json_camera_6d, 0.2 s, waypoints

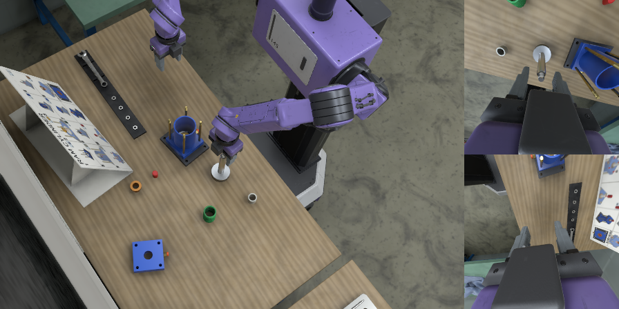R -192 -284 1676, -8 41 91, -77 55 -32, 52. L -26 0 1682, -8 41 91, -69 -68 25, 50. Base. Camera 1688, 9 -41 -91
{"right": {"position": [-0.192, -0.284, 1.676], "rotation": [0.633, 0.727, -0.267, -0.770, 0.553, -0.320], "gripper": 0.052}, "left": {"position": [-0.026, 0.000, 1.682], "rotation": [-0.723, 0.602, -0.339, -0.686, -0.684, 0.247], "gripper": 0.050}, "base": [0.000, 0.000, 0.000]}

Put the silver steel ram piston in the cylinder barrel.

{"right": {"position": [-0.192, -0.284, 1.676], "rotation": [0.633, 0.727, -0.267, -0.770, 0.553, -0.320], "gripper": 0.052}, "left": {"position": [-0.027, 0.009, 1.703], "rotation": [-0.723, 0.601, -0.341, -0.686, -0.685, 0.245], "gripper": 0.050}, "base": [0.000, 0.000, 0.000]}
